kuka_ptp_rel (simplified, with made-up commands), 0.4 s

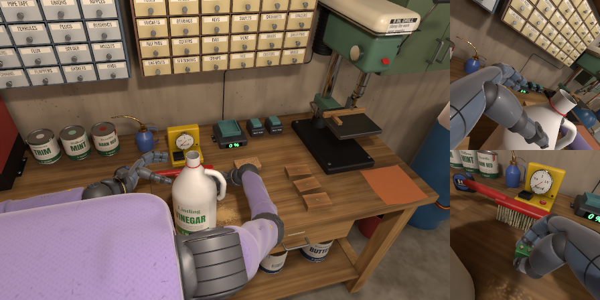R joints 35 38 -25 53 85 -51 -18, 556 -380 42, -6 49 -87, 100 9 -2, 12, tips 17 25 105, 26 52 106, 7 52 106. L joints 65 5 -86 99 -1 -44 149, 433 -209 306, 1 -96 -27, -100 -1 0, 83, tips 17 11 104, 26 -92 107, 7 -92 107. Torso joints 505. Camera -219 -194 918, 73 -22 -64, -26 -97 4

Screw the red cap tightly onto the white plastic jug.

R: PTP_REL {A1 4.33, A2 8.33, A3 -0.26, A4 8.64, A5 3.79, A6 -10.20, A7 4.57}
R: GRIP(0.0)
L: PTP_REL {A1 -0.96, A2 -5.79, A3 -0.52, A4 -6.91, A5 -1.95, A6 1.20, A7 0.73}
